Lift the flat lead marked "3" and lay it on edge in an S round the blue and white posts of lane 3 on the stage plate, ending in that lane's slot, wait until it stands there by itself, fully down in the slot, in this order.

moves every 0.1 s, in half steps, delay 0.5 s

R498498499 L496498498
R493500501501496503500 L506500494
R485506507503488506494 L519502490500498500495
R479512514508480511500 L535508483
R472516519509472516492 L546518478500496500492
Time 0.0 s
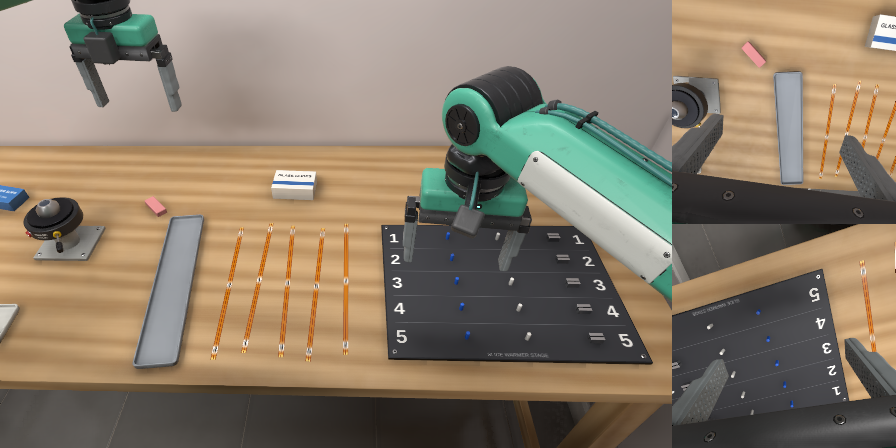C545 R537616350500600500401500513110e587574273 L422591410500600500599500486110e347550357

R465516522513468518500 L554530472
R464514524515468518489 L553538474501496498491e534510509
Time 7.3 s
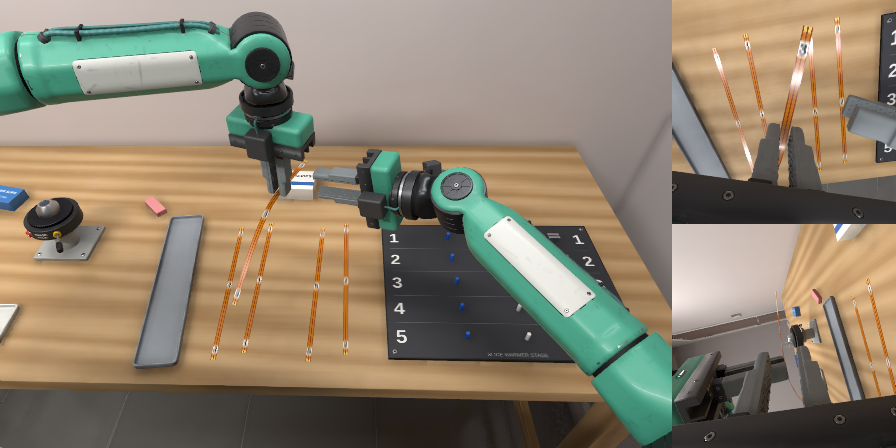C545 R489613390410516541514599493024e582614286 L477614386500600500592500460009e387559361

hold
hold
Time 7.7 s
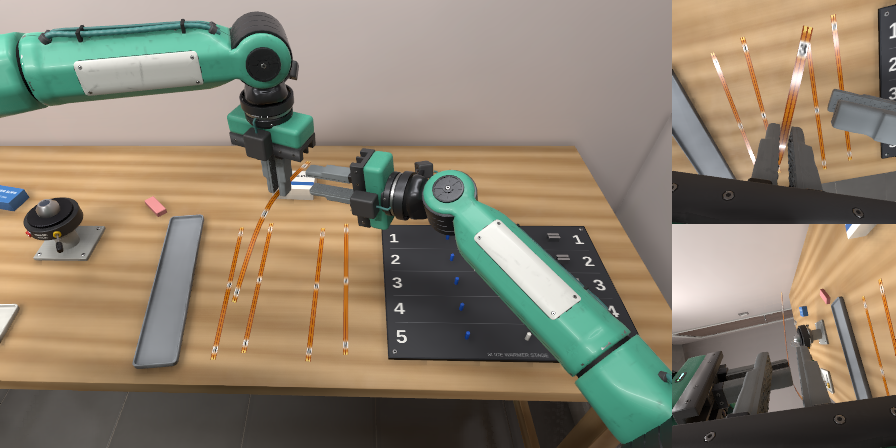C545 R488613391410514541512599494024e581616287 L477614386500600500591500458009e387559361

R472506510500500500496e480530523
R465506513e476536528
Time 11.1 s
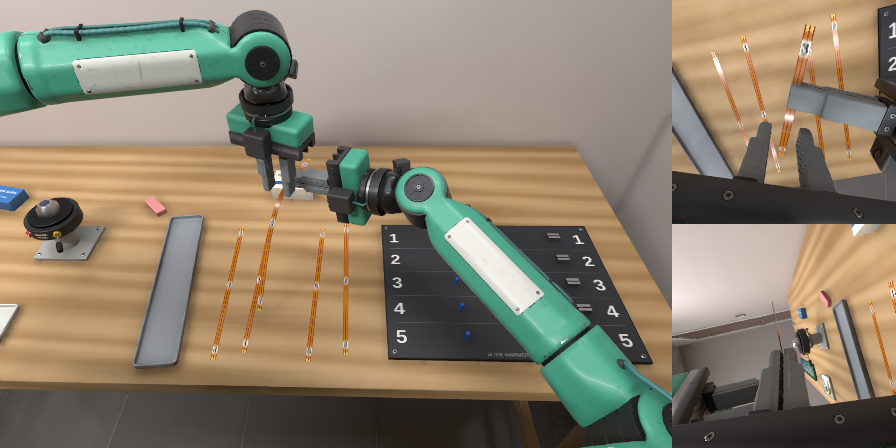C545 R480615394410516541515599493001e577621293 L477613386501600500591499458024e386559361

R576498487482518470500 L460478506491512475500e432520508
R576496487481516472500 L460482506490510476500
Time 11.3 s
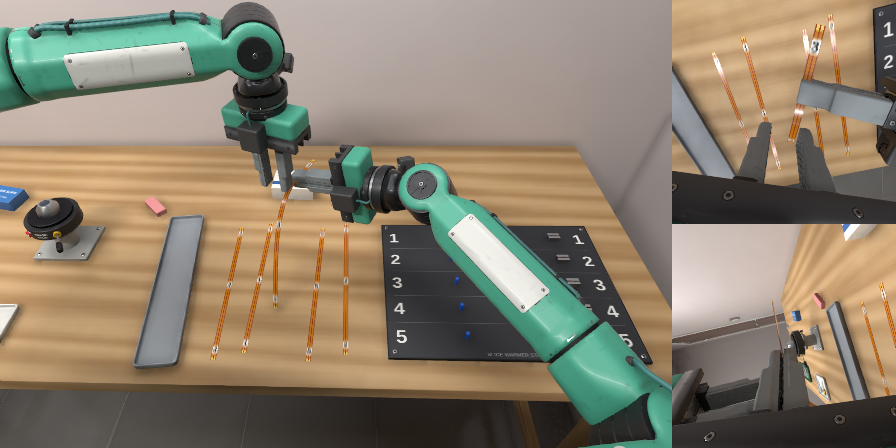C545 R484615394413526542523597489001e579616292 L474609386506600498590494456024e381559361

R575496488481516472500 L462486507492510477500
R576500489480518473500 L463494505494510478500
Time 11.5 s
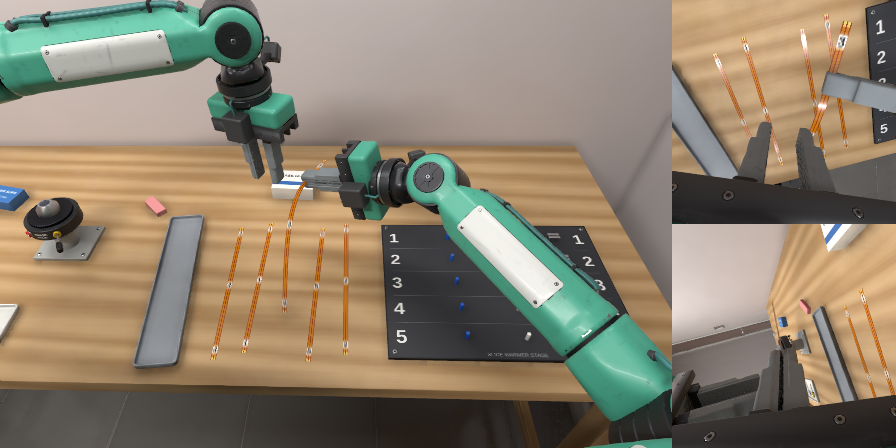C545 R489615393417534544530594484001e581610289 L471607387512599496588487454024e374560363

R576504489479518472500 L469496503494508481500
R576506487478518474500 L474496502494506485500
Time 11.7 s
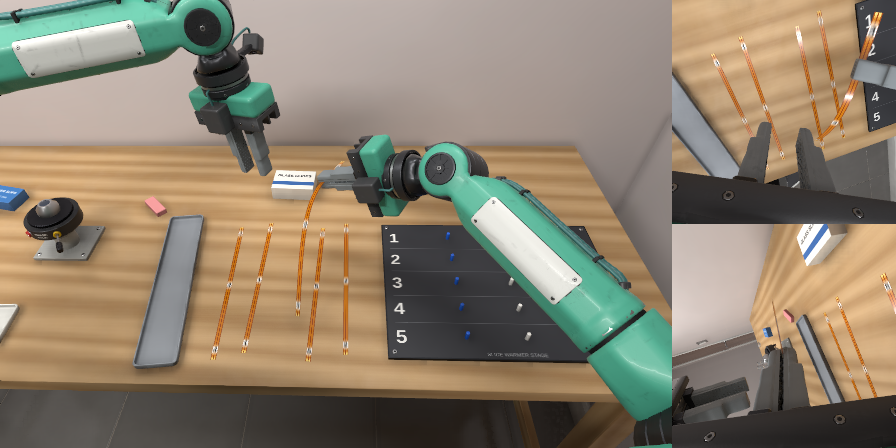C545 R497616392424545547539589476001e584603286 L467604387521598492584478451024e366562363

R576512487478516474500 L481496501495506488500
R577518488478516474500 L487500499
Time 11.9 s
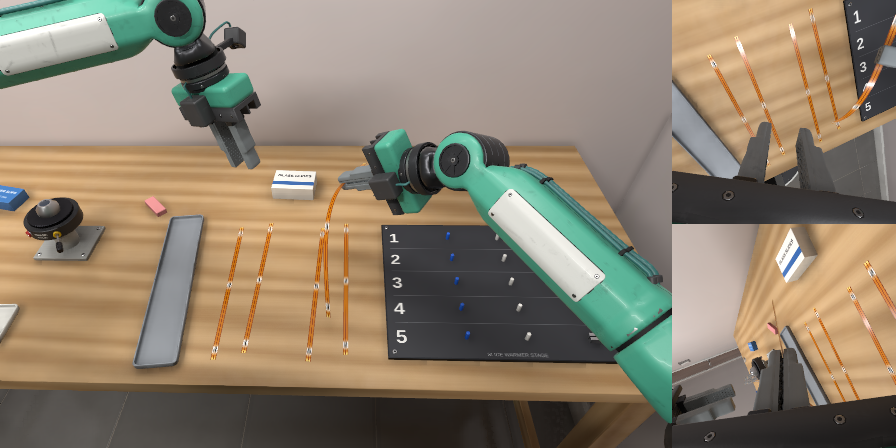C545 R505615391432556547546583468001e585599283 L463602388528595488580470448024e359564364

R577522488475518475500 L494500499497502496500
R576524487474518477500
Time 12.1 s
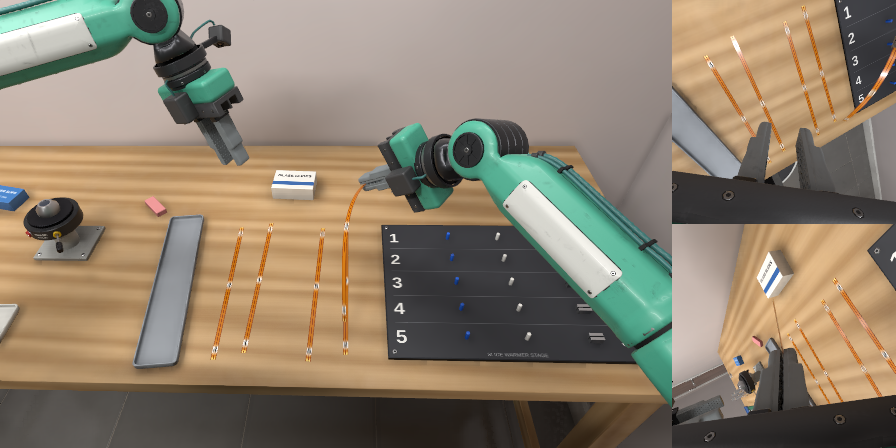C545 R513615390441565547551576459001e586597282 L460602389535592485576462446024e353568364

R576528487474518477500e497486514
R575532488475516479500e495486518 L496498498
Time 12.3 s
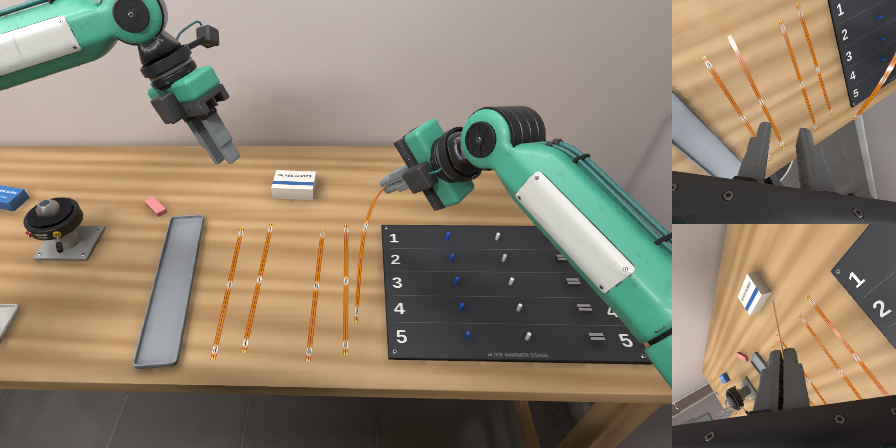C545 R522617389450574545554567450001e586595281 L457602389539590482572458446024e350570364

R576532489473518478500
R576536487473518478500
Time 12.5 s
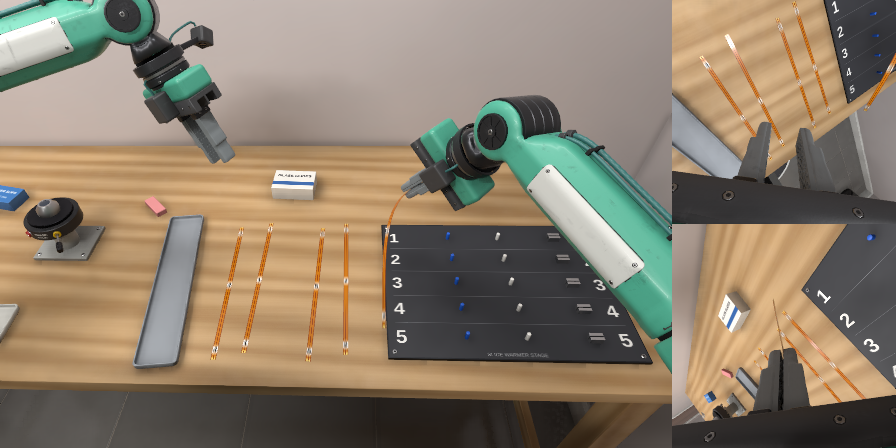C545 R532620387463584540557555439001e586594281 L457602389541589481571455445024e349571364

R576536487476518482500
R576536487477518483500
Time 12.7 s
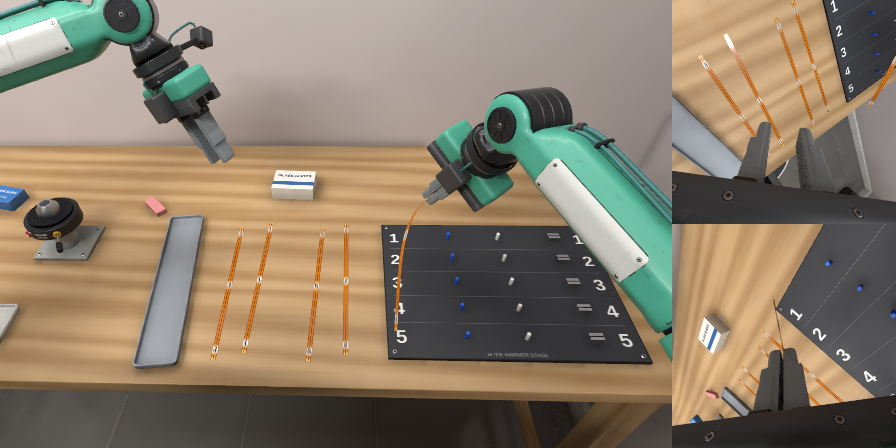C545 R538622386470588536557547432001e586593282 L457602389541589480570455445024e349571364

R573534488481518485500
R568534489483516486500
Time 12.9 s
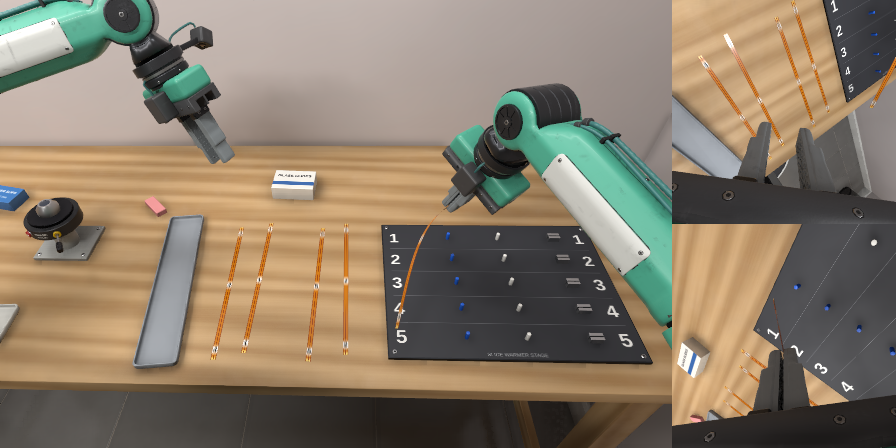C545 R547625385478593529555536425001e586591283 L456602389541589480570455445024e349571364

R560532490485514490500
R555530491489512492500
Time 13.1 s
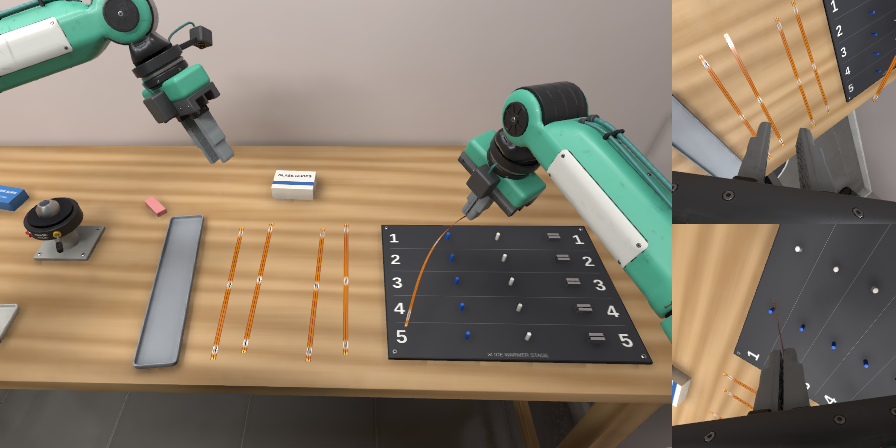C545 R557630384488598519551522417001e585592284 L456602390541589480571455445024e349571364

R548526492493510492500e497502510
R539524492495510493500e498496508
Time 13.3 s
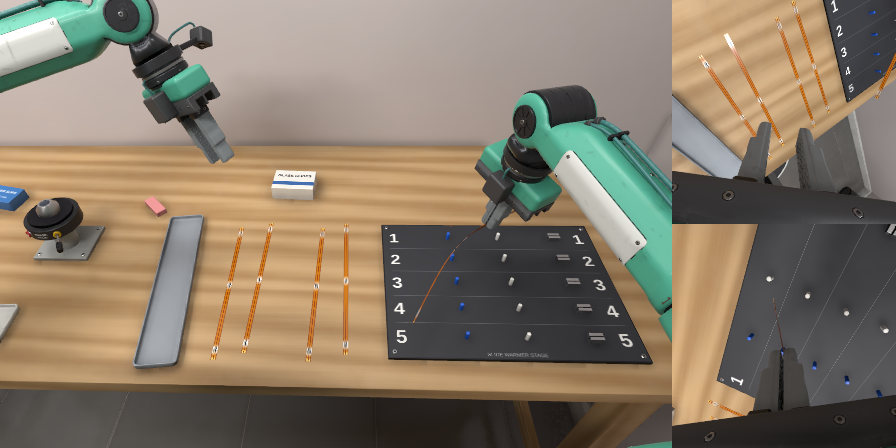C545 R565634383495599512547513412001e585592285 L457602390541589480571455445024e349571364

R529518493497508494500e498498504
R523514495500506496500e499506502
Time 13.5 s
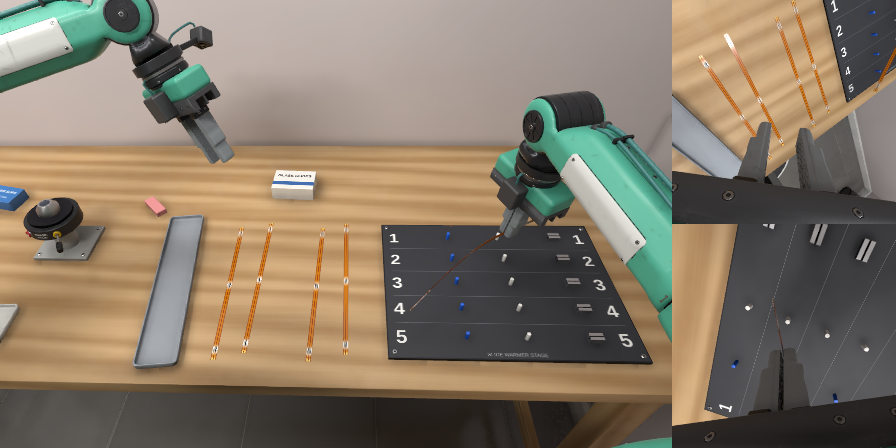C545 R572638382499600506542506410001e584593286 L457602389541589480571455445024e349571364

R515510497501504498500
R508506498
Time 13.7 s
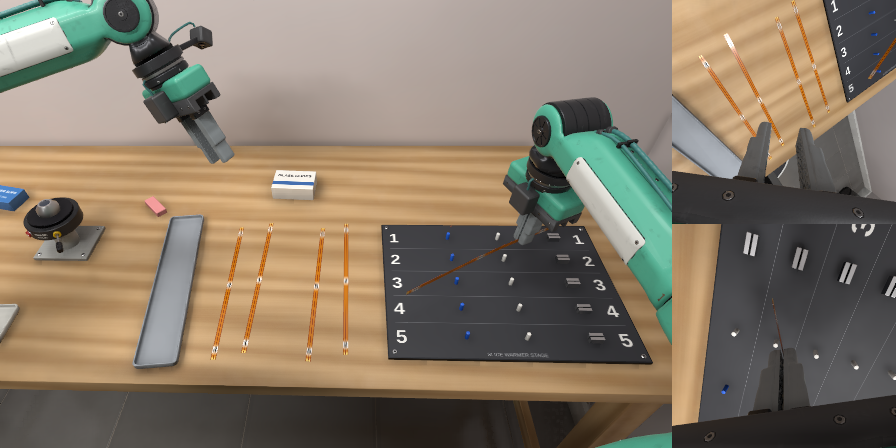C545 R578641381502600503539502408001e584593287 L457602390541589480571455445024e349571364

R501500498
hold
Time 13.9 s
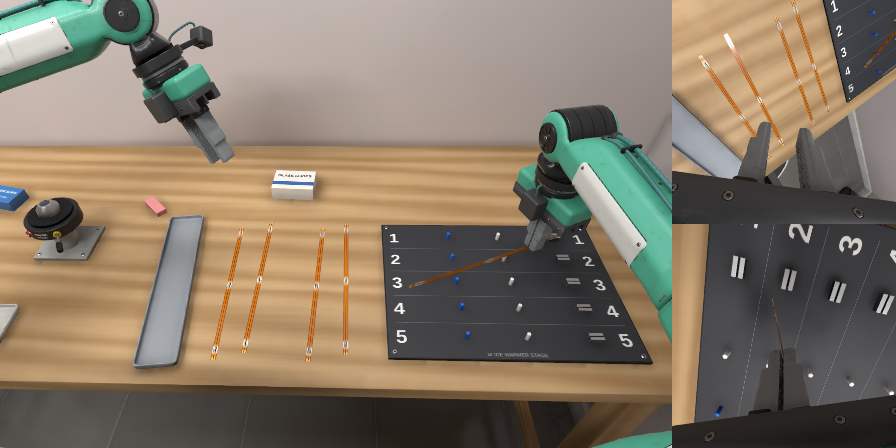C545 R581644381504600502536500407001e584593287 L456602389541589480571455445024e349571364

hold
hold
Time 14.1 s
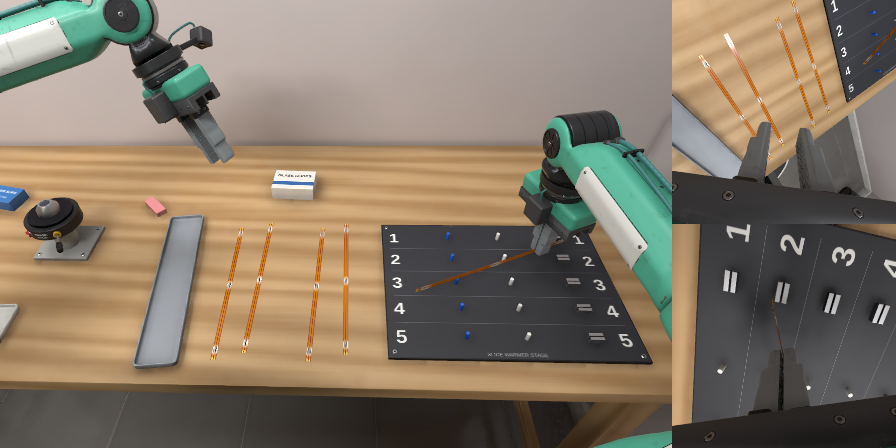C545 R584645380505600502534500406001e584593286 L456602389541589480571455445024e349571364

hold
hold
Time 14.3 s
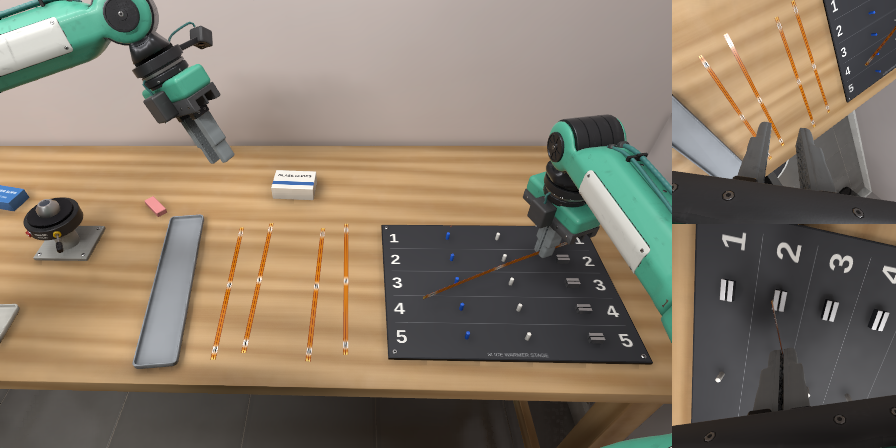C545 R584646380504600502534500406001e584593286 L457602389541589480571455445024e349571364

hold
hold
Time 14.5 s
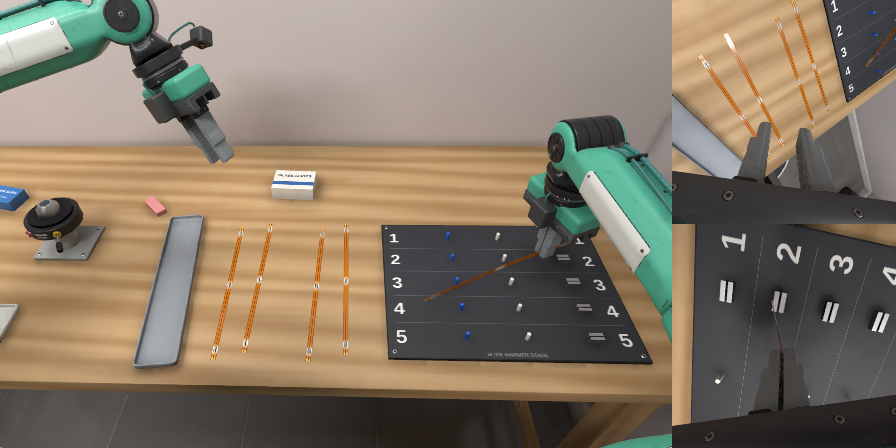C545 R584646380505600502534500406001e584593286 L456602389541589480571455445024e349571364

hold
hold
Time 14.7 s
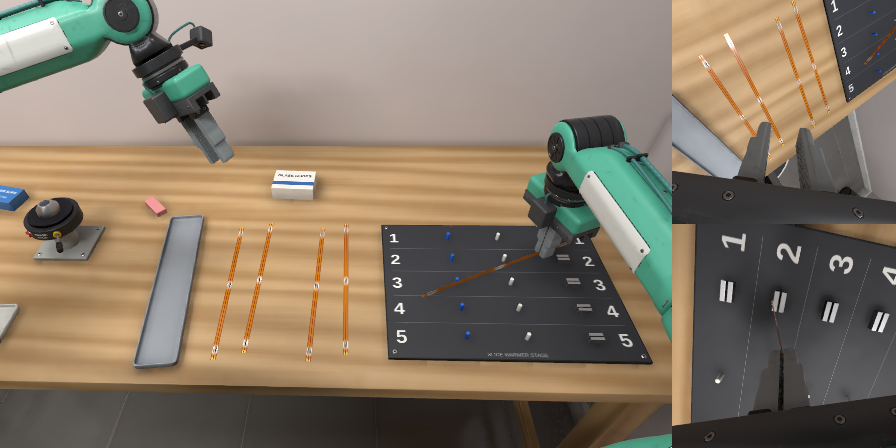C545 R584646380505600502534500406001e584593286 L456602389541589480571455445024e349571364

hold
hold
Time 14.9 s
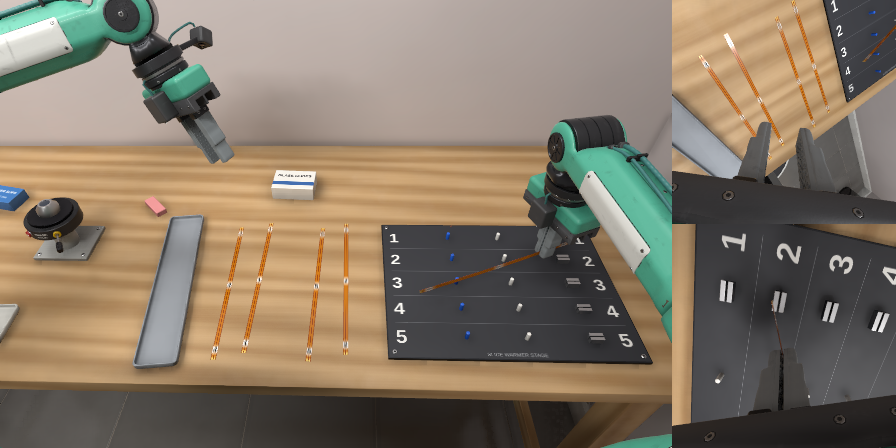C545 R584646380505600502534500406001e584593286 L456602389541589480571455445024e349571364

R499500497
R498508495
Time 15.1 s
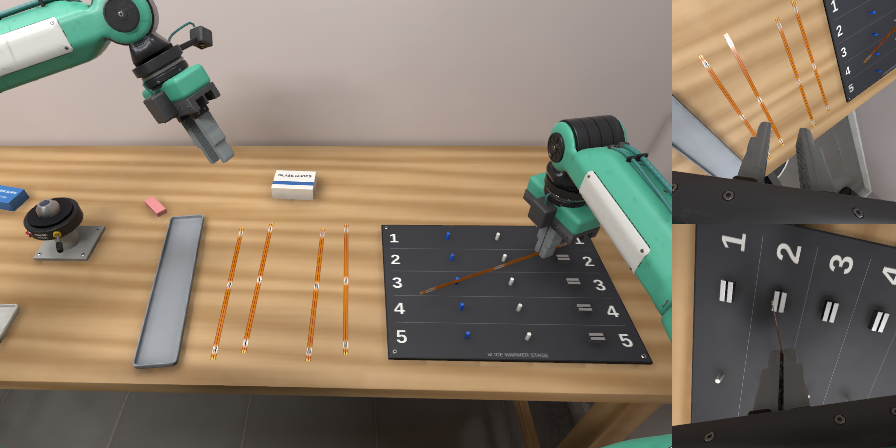C545 R584646380505600502534500406001e584593286 L456602389541589480571455445024e349571364

R498516492
R497520494498502499500
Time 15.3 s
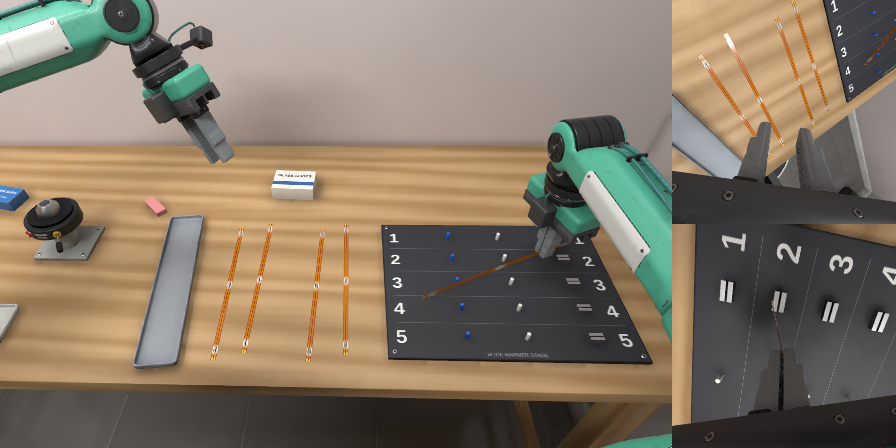C545 R584646380505600502534500406001e584593286 L456602389541589480571455445024e349571364

R498518495500504500500
R502514492501510498500
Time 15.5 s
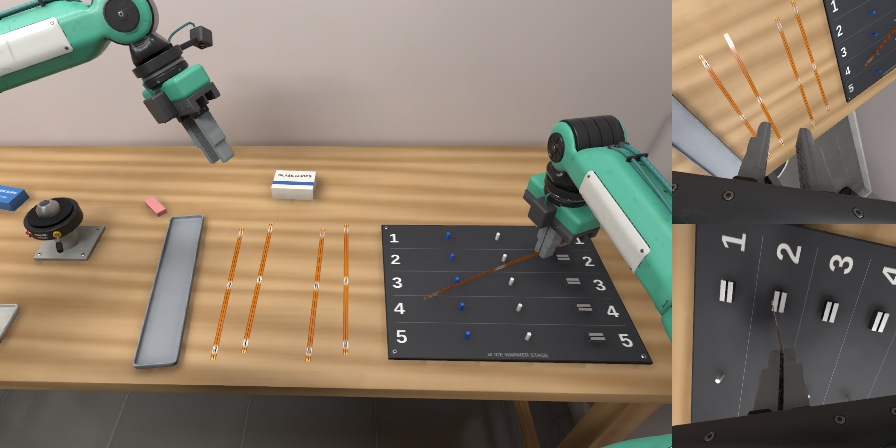C545 R584646380505600502534500406001e584593286 L456602389541589480571455445024e349571364

R504508484501516498500
R505502478500524500500
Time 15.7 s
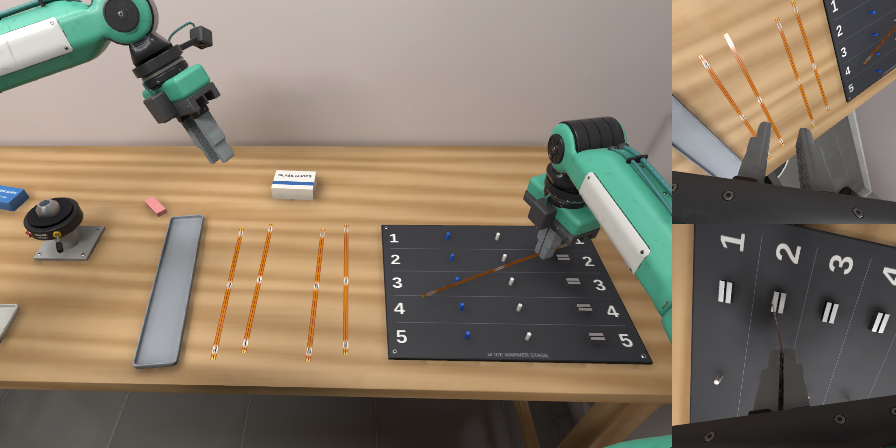C545 R584647380505600502534500406001e585594285 L456602389541589480571455445024e349571364

R506498472500530500500
R505498471500532500500
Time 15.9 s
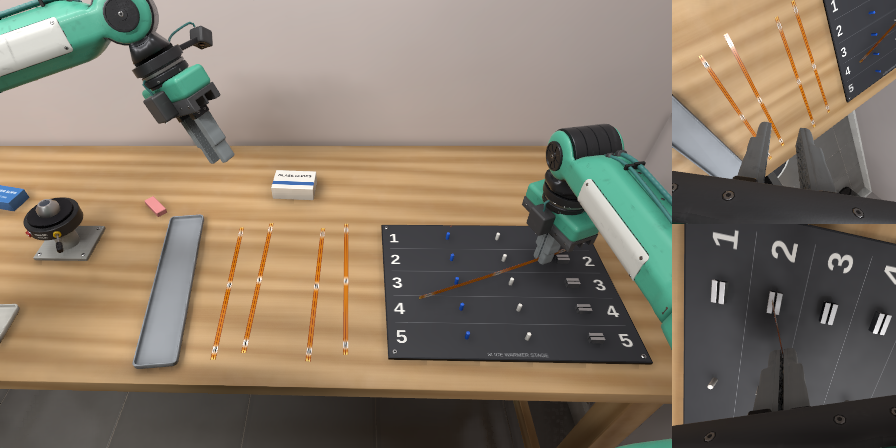C545 R584650379505600501533500406001e585595285 L457602389541589480571455445024e349571364

R505498473500532500500
R504498480500524500500
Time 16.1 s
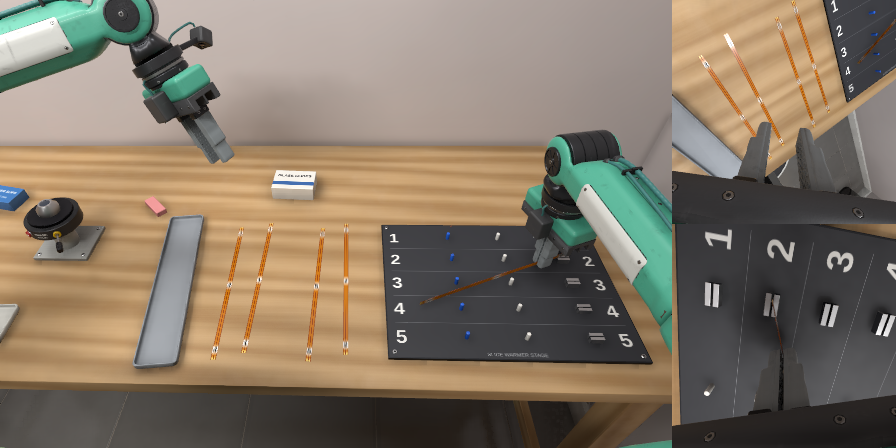C545 R584651378505600502529500404001e585595284 L456602390541589480571455445024e349571364

R501498487500514500500
R499498493500508500500
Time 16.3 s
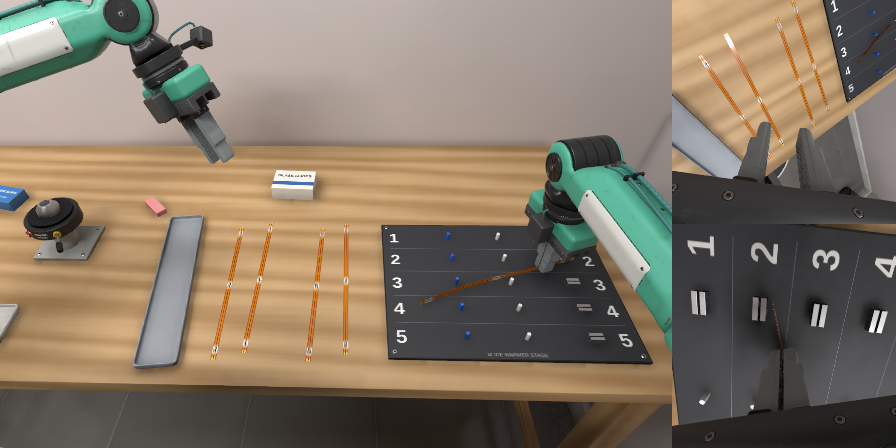C545 R585652375505600501517500401001e586595281 L456602389541589480571455445024e349571364

hold
R499498497
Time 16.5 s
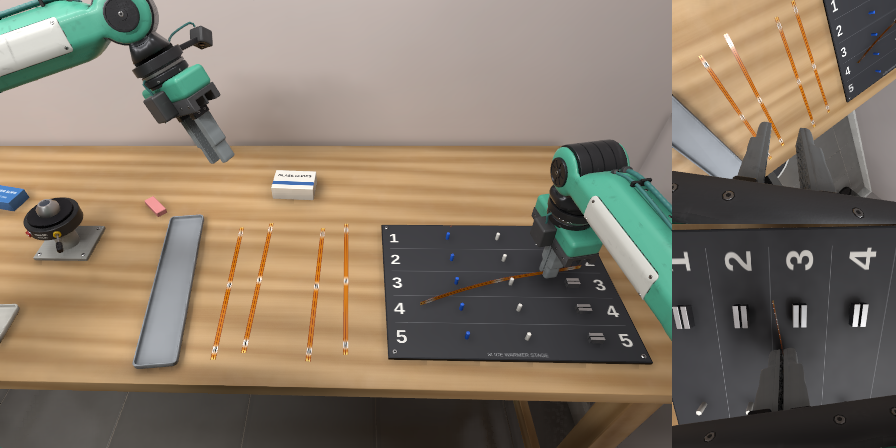C545 R586652372506600501505500400001e587595279 L456602389541589480571455445024e349571364

hold
hold
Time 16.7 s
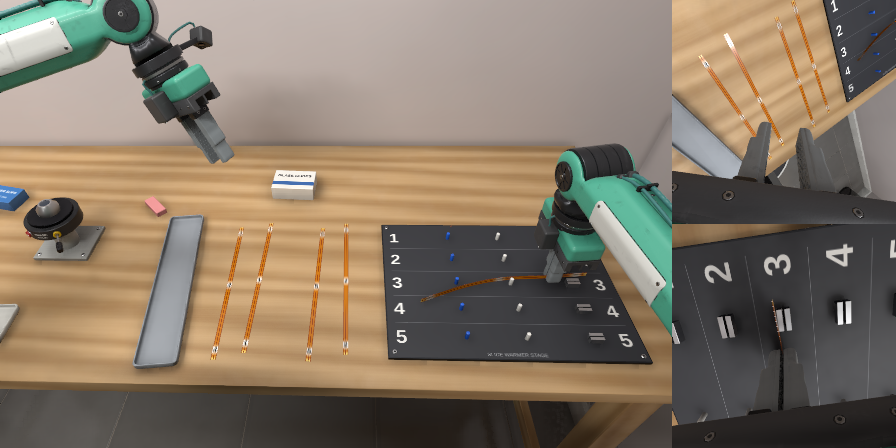C545 R586652371506600500501500400001e587595278 L456602389541589480571455445024e349571364

hold
R497498496499500502500
